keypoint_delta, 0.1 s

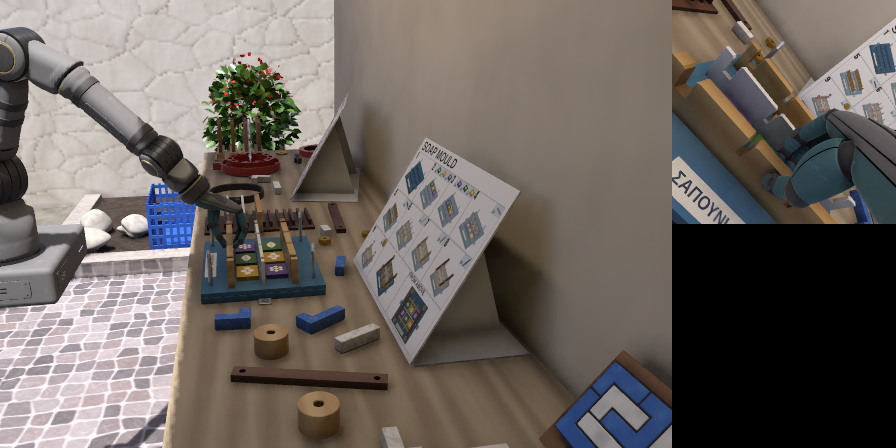R -216 422 1147, 7 100 -4, 97 -6 22, 8, tips 13 30 103, 18 50 105, 4 49 105. Base. Camera 490, 0 32 95, 100 0 0

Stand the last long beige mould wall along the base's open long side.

R500501499507500504492501501t500508498i500495498m500496499 B500500500
